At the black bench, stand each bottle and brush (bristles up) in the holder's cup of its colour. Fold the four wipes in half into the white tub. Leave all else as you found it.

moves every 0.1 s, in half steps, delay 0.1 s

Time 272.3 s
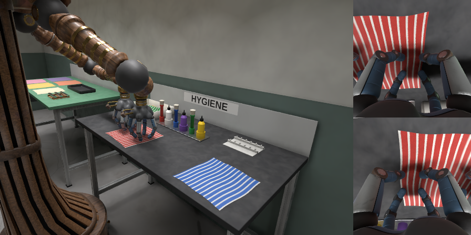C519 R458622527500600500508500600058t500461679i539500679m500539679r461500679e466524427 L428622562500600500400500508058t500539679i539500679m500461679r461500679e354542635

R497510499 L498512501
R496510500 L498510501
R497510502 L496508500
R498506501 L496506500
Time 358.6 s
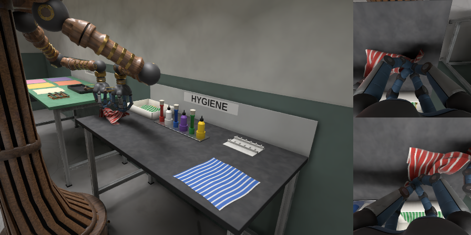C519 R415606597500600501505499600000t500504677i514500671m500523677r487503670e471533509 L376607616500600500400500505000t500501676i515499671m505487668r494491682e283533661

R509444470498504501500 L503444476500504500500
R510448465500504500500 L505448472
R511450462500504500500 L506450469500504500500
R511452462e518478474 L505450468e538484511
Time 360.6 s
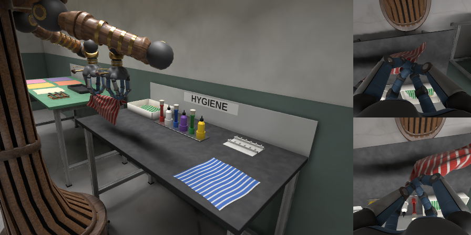C519 R422575551499600501514499599000t500504677i514501671m500523677r487503670e486510469 L380575575500600501401500514000t500501676i515499671m505487668r494491682e331515664

L497500499
hold
hold
hold
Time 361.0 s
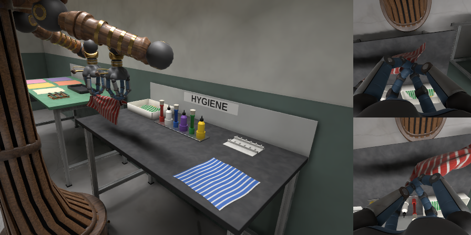C519 R422575551499600500514500599000t500504677i514501671m500523677r487503670e486510469 L380575574500600500401500514000t500501676i515499671m505487668r494491682e331516664

L496498500
R496500500
hold
hold
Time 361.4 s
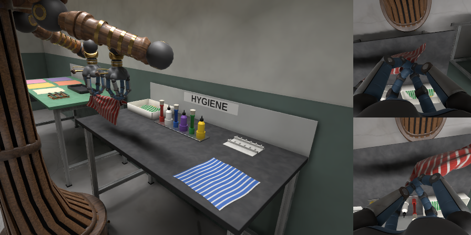C519 R422575551499600500514500599000t500504677i514501671m500523677r487503670e486510469 L380575574500600500401500514000t500501676i515499671m505487668r494491682e331516664

hold
hold
R497498499
hold
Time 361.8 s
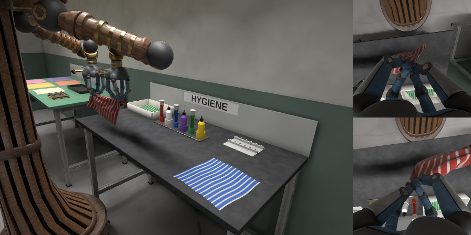C519 R422575551499600500514500599000t500504677i514501671m500523677r487503670e486510469 L380575574500600500401500514000t500501676i515499671m505487668r494491682e331516664

hold
hold
hold
hold
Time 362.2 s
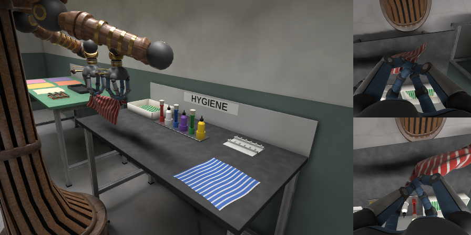C519 R422575551499600500514500599000t500504677i514501671m500523677r487503670e486510469 L380575574500600500401500514000t500501676i515499671m505487668r494491682e331516664

hold
hold
hold
hold
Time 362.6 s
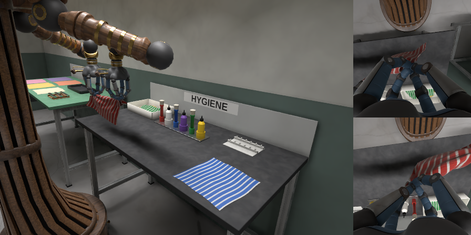C519 R422575551499600500514500599000t500504677i514501671m500523677r487503670e486510469 L380575574500600500401500514000t500501676i515499671m505487668r494491682e331516664

hold
R500504504 L500504504
R503510510 L503510510
R506514515 L507516517
R509518520 L510520522
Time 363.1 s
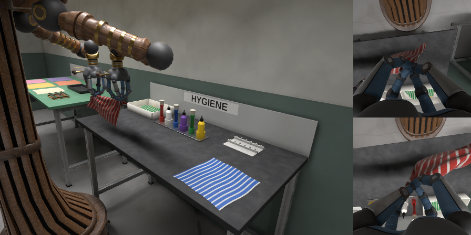C519 R423577552499600500514500599000t500504677i514501671m500523677r487503670e486510469 L381577575500600500401500514000t500501676i515499671m505487668r494491682e330516665

R513526527 L513526527
R515530531 L515530531
R516532532 L516532532
R516532532 L515532531
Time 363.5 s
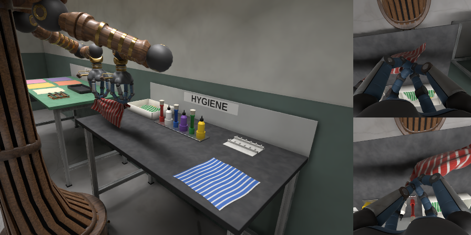C519 R426583558499600500514500599000t500504677i514501671m500523677r487503670e485513472 L385583582500600500401500514000t500501676i515499671m505487668r494491682e325516666

R517534530 L516532532
R515534531 L517532531
R515532531e498508522 L517534530e484498504
R517532530e498506522 L515534531
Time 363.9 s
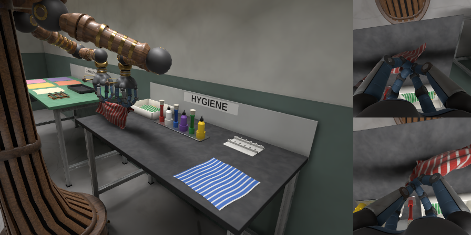C519 R430591566499600500514501599000t500504677i514501671m500523677r487503670e484516476 L389591589500600500401500514000t500501676i515499671m505487668r494491682e321517667

R517532531 L516532532
R515534531 L517534530
R515532531 L517534530
R517532530 L515532531
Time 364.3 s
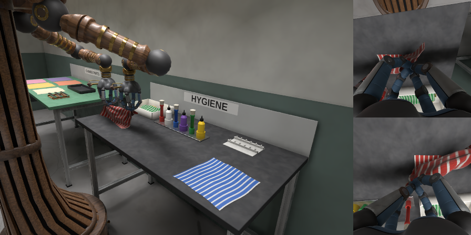C519 R434598573499600500514500599000t500504677i514501671m500523677r487503670e483518481 L393599596500600500401500514000t500501676i515499671m505487668r494491682e318518667

R517534530 L515532531
R515534531 L517534530
R515532531 L515534531
R517532530 L515532531e497502499
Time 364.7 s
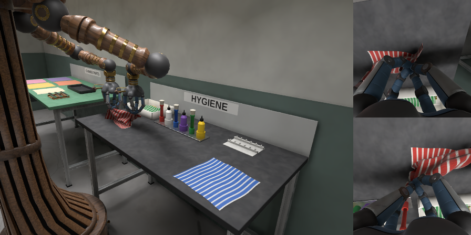C519 R438606580499600500514500599000t500504677i514501671m500523677r487503670e482521485 L397607603500600500401500514000t500501676i515499671m505487668r494491682e317520667

R515534531 L517532530e500502500
R515534531 L517532530e501506497
R516528528 L513530527e501506497
R514524524 L511526524
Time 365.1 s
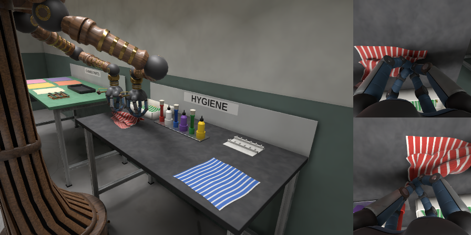C519 R442614587499600500514501599000t500504677i514501671m500523677r487503670e480524491 L400614610500600500401500514000t500501676i515499671m505487668r494491682e316521666

R510520517 L509520520
R506516515 L509516516
R504512511e497500515 L506512510
R504508507 L504508507
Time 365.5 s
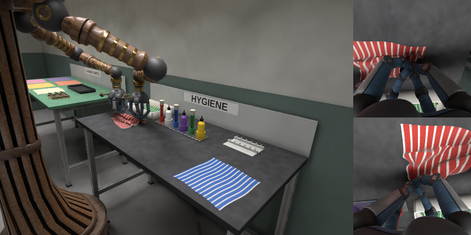C519 R444618591499600500514500599000t500504677i514501671m500523677r487503670e478526494 L403619614500600500401500514000t500501676i515499671m505487668r494491682e316522666

R502502503
hold
L497500499
L497500499
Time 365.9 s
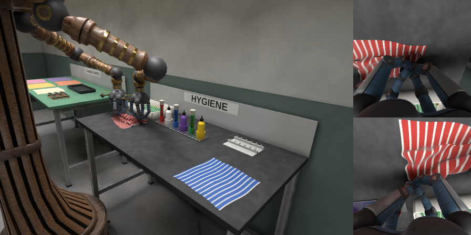C519 R445619592499600500514500599000t500504677i514501671m500523677r487503670e478526496 L403620615500600500401500514000t500501676i515499671m505487668r494491682e316522666

hold
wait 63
R500500500500502500500 L502498503500502500500
R501500502 L507498508
R502498503500504500500 L511498512500502500500
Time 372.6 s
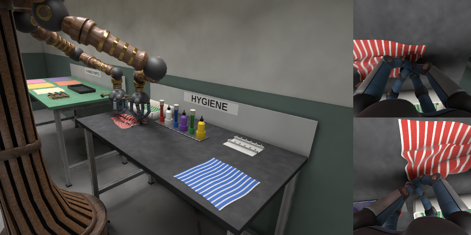C519 R445619592499600500515500599000t500504677i514501671m500523677r487503670e478526496 L404620616500600500401500515000t500501676i515499671m505487668r494491682e316522666

R505498504 L513498516500504500500
R506498506501506497500 L516498521500506500500
R507498508501508497500 L521500525500506500500
R506498510500506500500 L524498526499506498500
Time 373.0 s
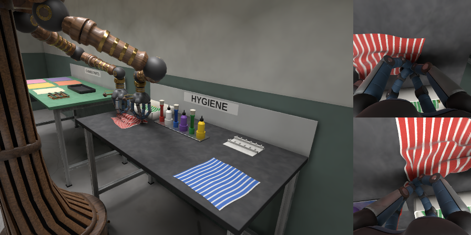C519 R446619594500600500519500598000t500504677i514501671m500523677r487503670e478526496 L407620620500600500402500518000t500501676i515500671m505487668r494491682e318521666

R506498510500506500500 L522498527501506497500
R506498506500506500500 L517498523502506499500e517488502
R505498504500506500500 L514498517500506500500
R504498503 L511498512500504500500
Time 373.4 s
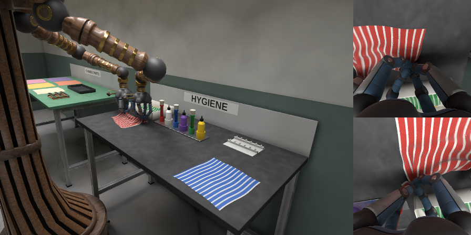C519 R448619596500600500523500597000t500504677i514501671m500523677r487503670e477527498 L412620625500600500403500523000t500501676i515500671m505487668r494491682e321519666

R501498502502502499500 L508498510
hold
L500498500
hold
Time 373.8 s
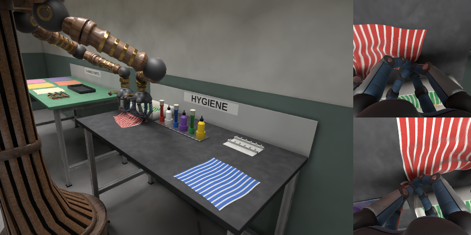C519 R448619596500600500524500597000t500504677i514501671m500523677r487503670e477527498 L414620627500600500403500524000t500501676i515500671m505487668r494491682e322518666

hold
Rt500522484i480499486m500465475r517497488 Lt500479484i478500486m496513492r546506465
Rt500501496i496499497m500483489r501497499 Lt500501495i495500496m496499501r520506484
Rt500475502i516500506m500506499r483497507 Lt500526503i515500506m496482509r485506496
Rt500461502i523501508m500516502r476498509 Lt500533503i523499508m496475511r470505498
Rt500463502i524502508m500521505r480500507 Lt500531504i522499507m496477510r471504501
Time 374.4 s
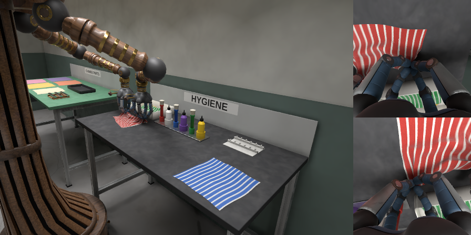C519 R448619596500600501524499597012t500490678i522499674m500522675r478500674e477527498 L414620627500600500403500524018t500516677i522500674m503479673r490495678e322518666

Rt500480500i512500503m500512503 Lt500515501i512500503m498489504r478504501
Rt500494500 Lt500505500i504500501m499496501
hold
Ri499500500
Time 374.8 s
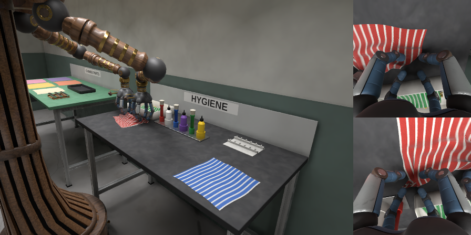C519 R448619596500600501524499597056t500462679i538500679m500538679r463500679e477527498 L414620627500600500403500524056t500538679i538500679m500463679r463499679e322518666

hold
L496498497
hold
R496498497
L498498497
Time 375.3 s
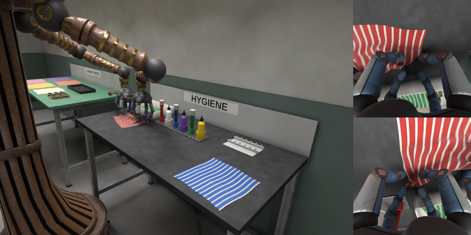C519 R448619596500600501524499597056t500462679i538500679m500538679r463500679e477527498 L414620627500600500403500524056t500538679i538500679m500462679r462500679e322518666

R498498497
R498496497
L497496499
L496496497
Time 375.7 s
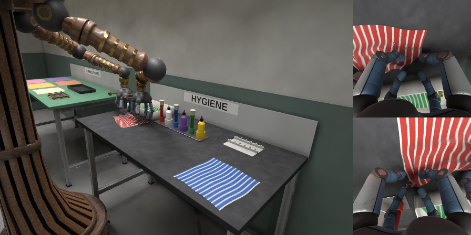C519 R448619596500600501524499597056t500462679i538500679m500538679r463500679e477527498 L413619627500600500403500524056t500538679i538500679m500462679r462500679e322518666

hold
R496498497
L499498498
hold
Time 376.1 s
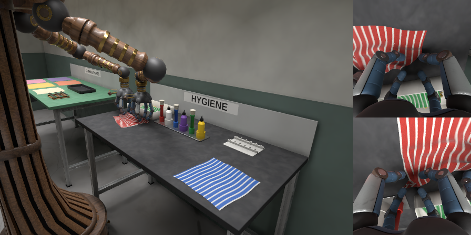C519 R448619596500600501524499597056t500462679i538500679m500538679r463500679e477527498 L413619627500600500403500524056t500538679i538500679m500462679r462500679e321518666

R499498498
L496498497
hold
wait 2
R498492497 L499492498
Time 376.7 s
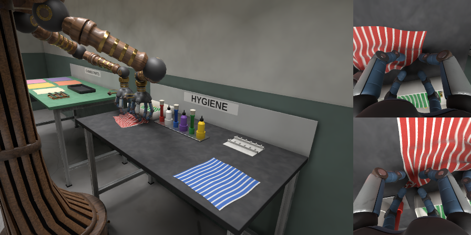C519 R448619596500600501524499597056t500462679i538500679m500538679r463500679e477527498 L413619627500600500403500524056t500538679i538500679m500462679r462500679e321518666

R498484497 L498484497
R496474497 L496474497
R493470495e507484505 L494470497
R481470486 L485470494500502500500
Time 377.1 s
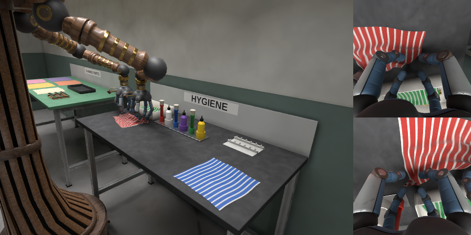C519 R447615595500600501524499597056t500462679i538500679m500538679r463500679e478526497 L413615626500600500403500524056t500538679i538500679m500462679r462500679e321517667

R466474476498502501500 L477474492
R454484466 L473484492500502500500
R448496460500502500500 L469494494500504500500e485490506
R444504458500504500500 L469500497
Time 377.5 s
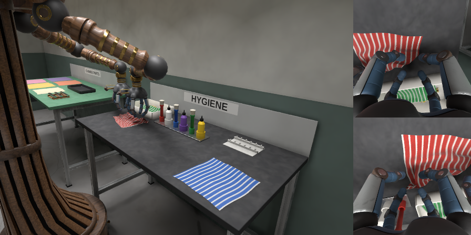C519 R440611590500600500525500597056t500462679i538500679m500538679r463500679e479525495 L408611625500600500403500526056t500538679i538500679m500462679r462500679e317515669

R443504456e494514485 L471502498500504500500
R444504458498502501500e495514487 L470504496
R448508460498504501500e493516488 L472504495500502500500
R464520472 L479510496500502500500
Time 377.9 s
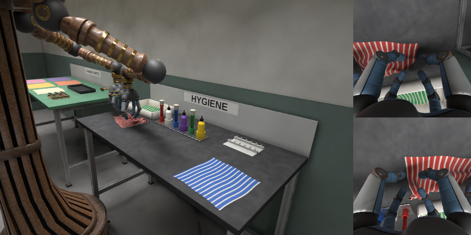C519 R428612581500600500528500596056t500462679i538500679m500538679r463500679e478528490 L402612624501600500404501528056t500538679i538500679m500462679r462500679e312513670

R481530486 L487516498
R493528495 L494516497
R499520498 L499510498
R499510498 L499504498
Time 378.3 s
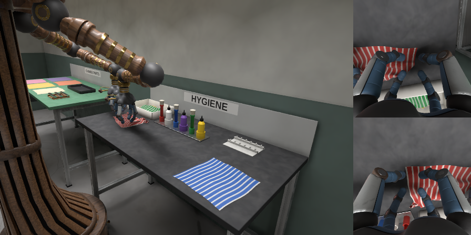C519 R424617578500600500529500596056t500462679i538500679m500538679r463500679e476532489 L399615624501600500404501529056t500538679i538500679m500462679r462500679e310515670

R499502498 L499500498
hold
hold
R497504499
R498512501
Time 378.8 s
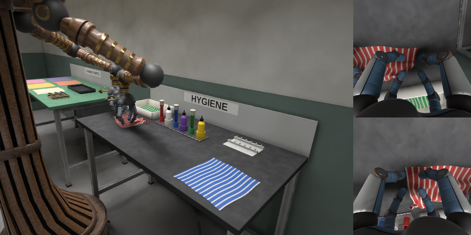C519 R424618578500600500529500596056t500462679i538500679m500538679r463500679e475533489 L399615624501600500404501529056t500538679i538500679m500462679r462500679e310515670

R498518501
R500520500
R500520500
R499518498
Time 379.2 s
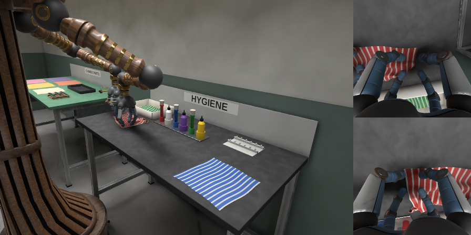C519 R424622578500600500529500596056t500462679i538500679m500538679r463500679e474534489 L399615624501600500404501529056t500538679i538500679m500462679r462500679e310515670

R499512498
R499508498
hold
L499500498
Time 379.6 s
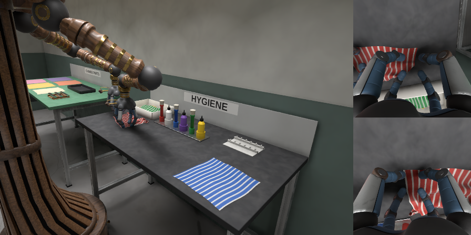C519 R424625578500600500529500596056t500462679i537500679m500537679r463500679e474535489 L399615624501600500404501529056t500538679i538500679m500462679r462500679e310515670

Ri501500500
hold
Rt500504499i498500500m500498500r503500500
Rt500506499i496500500m500496500r505500500
hold
R499504498t500504500i496501500m500495500r505500500
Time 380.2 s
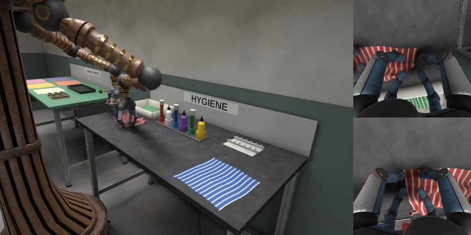C519 R424625578500600500529500596052t500465679i537499679m500537679r464500679e474535489 L399615624501600500404501529056t500538679i538500679m500462679r462500679e310515670

Rt500504501i495501500m501495500r505500500
Ri495501500m501500500r505500500
Rt500505500i495501500r505500500
Rt500506500i499501500r505500500
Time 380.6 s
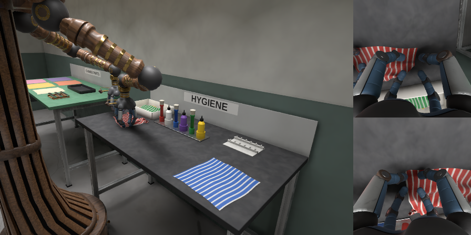C519 R424625579499600501529500596045t500470679i535499679m499535679r470500679e474535489 L399615624501600500404501529056t500538679i538500679m500462679r462500679e310515670

Rt500506500m501500500r505500500
Rt500505500r506500500
Rt500506500r506500500
Rt500506500r506500500
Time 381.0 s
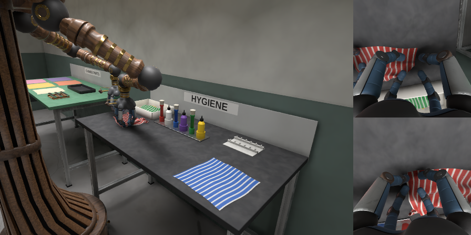C519 R424625579499600500529500596039t500477679i535500679m500536679r475500680e474536488 L399615624501600500404501529056t500538679i538500679m500462679r462500679e310515670

Rt500506500r507500499
Rt500506500i498500499r508500499
Rt500506500r508500499
Rt500501499r507500499
